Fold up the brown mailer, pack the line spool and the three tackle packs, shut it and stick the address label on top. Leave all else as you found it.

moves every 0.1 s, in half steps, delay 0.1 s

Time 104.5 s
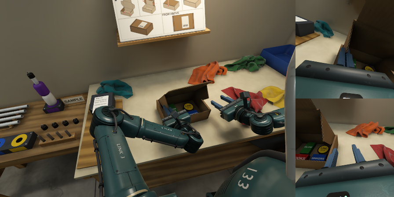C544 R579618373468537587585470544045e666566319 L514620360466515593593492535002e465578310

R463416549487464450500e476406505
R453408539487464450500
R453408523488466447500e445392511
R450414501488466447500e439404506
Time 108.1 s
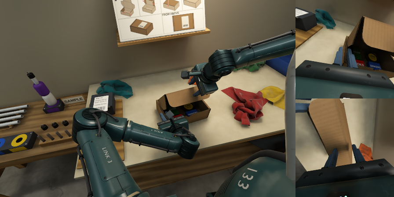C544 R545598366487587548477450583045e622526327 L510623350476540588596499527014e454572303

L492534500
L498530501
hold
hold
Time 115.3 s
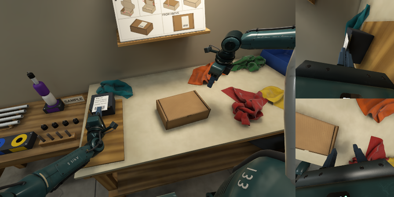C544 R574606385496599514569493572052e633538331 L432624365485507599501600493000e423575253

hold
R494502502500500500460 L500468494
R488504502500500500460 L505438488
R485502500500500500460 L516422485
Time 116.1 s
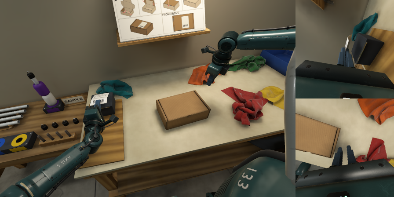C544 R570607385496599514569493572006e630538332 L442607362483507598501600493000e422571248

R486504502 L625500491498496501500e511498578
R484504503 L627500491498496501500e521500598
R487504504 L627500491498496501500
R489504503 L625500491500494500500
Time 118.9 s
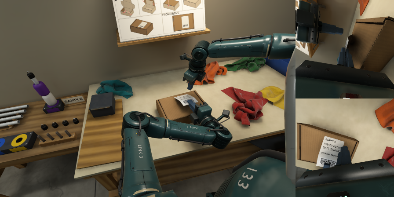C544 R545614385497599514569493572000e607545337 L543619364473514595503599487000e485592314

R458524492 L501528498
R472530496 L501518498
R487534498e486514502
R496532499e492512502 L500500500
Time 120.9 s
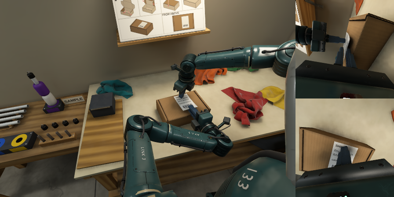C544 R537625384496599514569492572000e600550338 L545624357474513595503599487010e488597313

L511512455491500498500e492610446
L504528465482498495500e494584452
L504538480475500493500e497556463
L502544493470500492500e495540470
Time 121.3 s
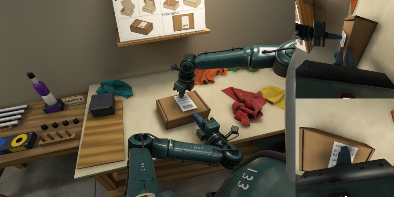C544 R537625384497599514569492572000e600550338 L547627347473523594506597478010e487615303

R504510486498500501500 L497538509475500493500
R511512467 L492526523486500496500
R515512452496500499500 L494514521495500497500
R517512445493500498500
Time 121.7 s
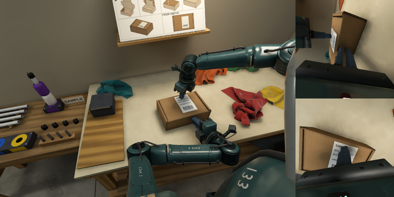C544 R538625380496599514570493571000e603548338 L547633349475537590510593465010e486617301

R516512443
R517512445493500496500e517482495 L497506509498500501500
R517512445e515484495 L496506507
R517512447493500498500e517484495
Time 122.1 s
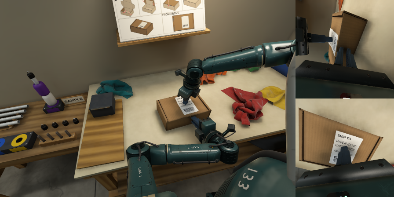C544 R541626369497599511570494571000e608544337 L547633350475537590510593465010e485617301

R517512445493498498500
R517512445493498496500
R512512457
R508510477493500498500
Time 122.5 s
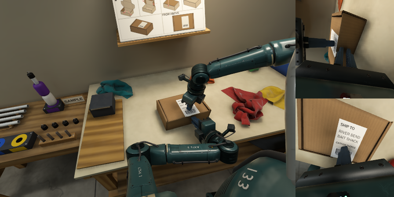C544 R544626360497600509569495572000e611541335 L547634350475537590510593464010e485618301

R505510488
hold
hold
Le499476517
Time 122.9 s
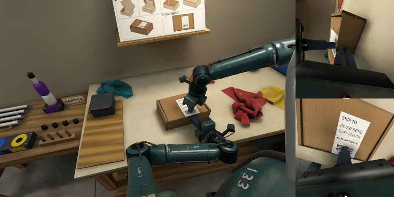C544 R544626359497600508570496572000e611541336 L547634350475537589510593464010e485618301

L499502504e501446537
Le504426549
Le508420548
Le517418543
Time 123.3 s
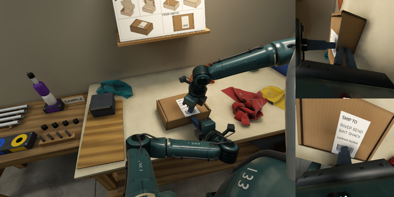C544 R544626359498600508570496572000e611541336 L547634350475537589510593464010e486605309

Le520416538
Le524416532
Le532412528
L501500504e536414522
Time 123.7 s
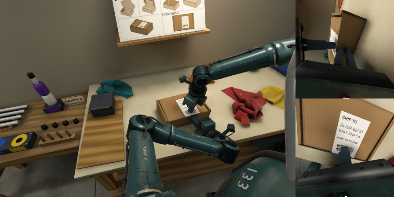C544 R544626359498600508570496572000e611541336 L547634350475537589510593464010e491588316

Le543414516
Le547412511
Re498502501 Le556412504
Le560416497
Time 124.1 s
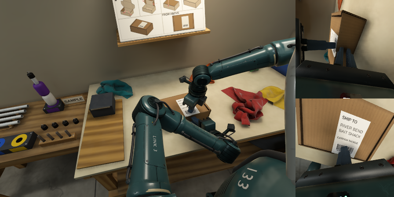C544 R544626359498600508569496572000e611541336 L547634350475538589510593464010e501570318

R503506497500500500540 L501498502500500500540e562420490
R503486497500500500540 L502490493500500500540e541448492
R503460497498500499540 L505476482502500499540e515472495
R515436508500500500540 L503464474496500499540
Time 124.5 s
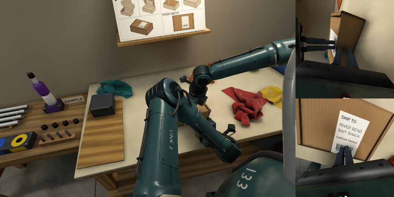C544 R545624358498600508569496572015e612539335 L547633349475538589510593464027e509559317

R539432519502500499540 L502454472491500497540
R564432531502500501540 L497444478484500494540
R581440538504500501540e575478477 L490440480477500494540
R589446544504500501540e576482475 L487436485475500493540
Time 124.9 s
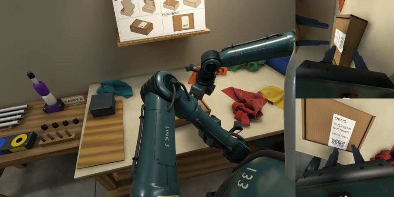C544 R554610363497600509569496572051e624534331 L547623344476546585513589456063e501551316

R592448547504500501540e573488474 L487432485475500493540
R591448545504500501540e569494473 L487434485475500493534
R589448544506500500537e563498473 L487436485475500493500
R562464531504500501500e540498481 L491456490482500495500
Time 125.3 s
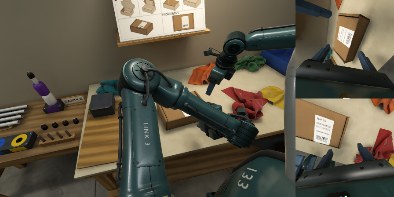C544 R573599372496599512569494572087e639532325 L544609340479562575517578440099e487541312

R525486513e515500493 L496482495
hold
hold
hold
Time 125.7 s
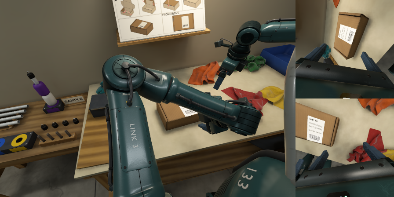C544 R579596375496599514569493572110e641532324 L543605339480567571518574436110e485540311

hold
R473514502500500500460 L473510508500500500460
R445526504500500500460 L446518516500500500460
R430532504500500500460 L433524520500500500460
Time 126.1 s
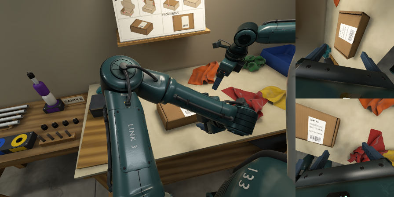C544 R573598375496599514569493572095e637533327 L538606341480567572518575436099e480541310

R432532504500500500460 L434522518500500500460e438506483
R434532503500500500460 L438522517500500500460e437502479
R432532504500500500460 L436520517500500500460
R432532504500502500460e438510517 L435522520500500500460
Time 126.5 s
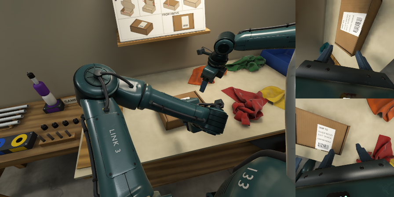C544 R559605376496599513570493572059e624536332 L525611345480567572518574436063e467542306

R437532505501500502460e440512514 L441524520500500500460
R440532503502500501460 L452530521500500500460
R448536501500500500460 L465534521500500500460
R456536499500500500500 L478536523500500500464
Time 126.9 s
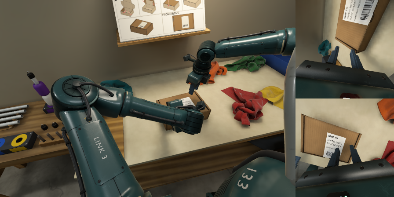C544 R547612377496599514570493571023e612539335 L514617349480567572518574436027e458546302

R464538498 L488536522
R472540496 L494534516
R479542494 L498528509
R486538496 L501524502
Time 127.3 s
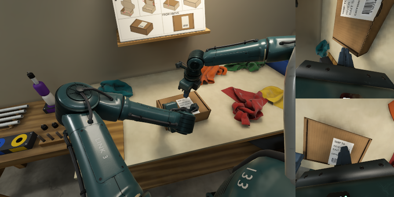C544 R540621376496599514570493571000e606544337 L513624352480567572518574435000e458551304

R493530498 L500520500
R498524501e492506502 L500512500
R501522502 L500510500
R498514509
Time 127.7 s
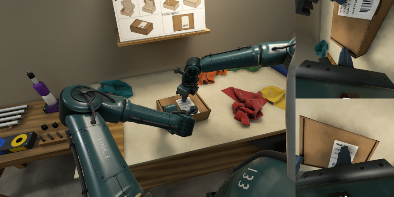C544 R539625376496599514570493571000e604546337 L513626352480566572518575436000e458552304

R496510514
R494510521
R494510523
R497510524
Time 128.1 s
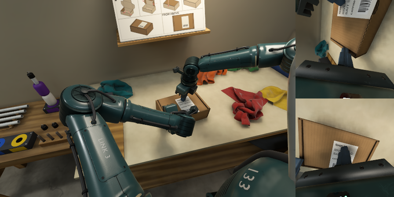C544 R538625378496599513570493571000e603548338 L513626353480566573518575437000e459553304

R499510523
R499510519
hold
hold
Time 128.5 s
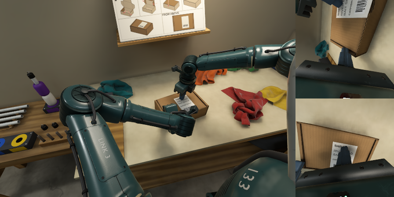C544 R537625381496599513570494571000e601549338 L513626353480566573518576437000e459553304

hold
R504484505502500499540 L500494492496500501540
R509458502502500499540 L500476487496500501540
R520432498502500499540e524458489 L502462485498500501540e498468488
R537426499502498499540e538452486 L504454484498500501540
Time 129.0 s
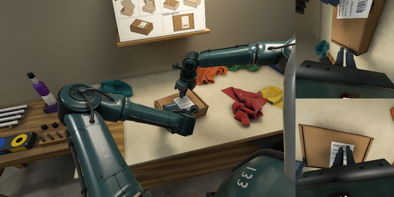C544 R539618381496599514570493571019e604545337 L513622351480566572517575436017e458549303

R567432507500494500540e563460487 L506452477498500501540
R590444514500492500540e582470488 L507450469500498500540
R603448517500492500540e587476484 L510450457500498500540
R606448518500492500540e586480480 L510448449500496500540
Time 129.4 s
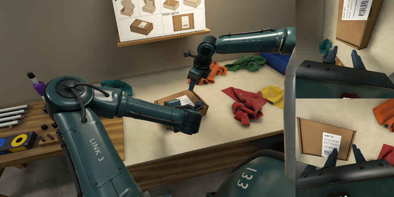C544 R556605383495599514566493575055e620538334 L514611345480567572518574436053e458542300

R603450517499494498540e579486478 L508452443500496500540
R597454517499494498540e570490477 L507456448500498500540
R562470511500496500537 L505472467500498500539
L502490487
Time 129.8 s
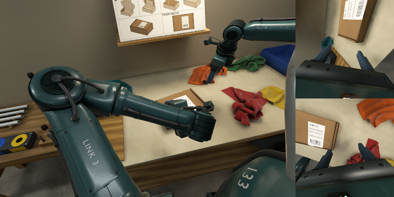C544 R575596386495599514563493577091e634536329 L516602335478567571519575436089e459536297

R500500500
hold
R500500500
L501500502
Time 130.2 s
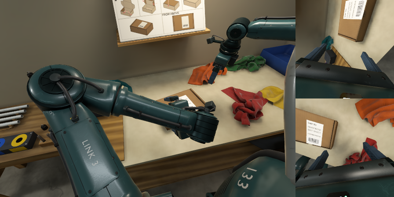C544 R575596386495599514563493577110e634536329 L516602334478567571520574436110e459536297

hold
hold
hold
hold
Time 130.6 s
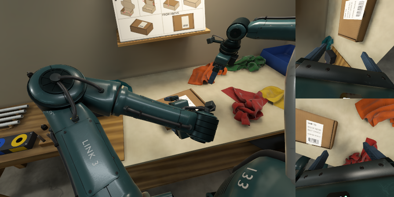C544 R575596386495599514563493577110e634536329 L516602334478567571519574436110e459536297

hold
hold
hold
hold
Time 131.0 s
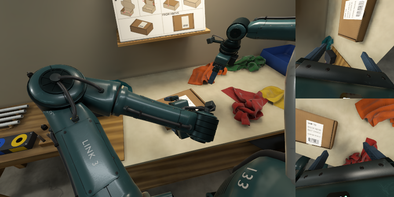C544 R575596386495599514563493577110e634536329 L516602334478567571520574436110e459536297

hold
hold
hold
hold
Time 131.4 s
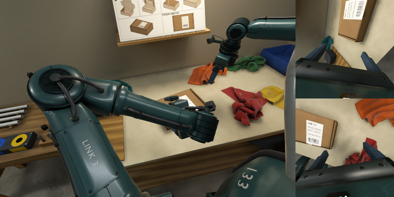C544 R575596386495599514563493577110e634536329 L516602334478567571520574436110e459536297

done
